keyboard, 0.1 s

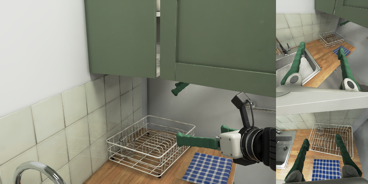R 178 349 1225, -73 66 20, 27 0 96, 100. L 162 306 630, -40 30 87, 92 5 40, 124. Camera 742, -1 28 96, 100 2 0

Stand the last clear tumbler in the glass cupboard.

R> a13 f19 w1
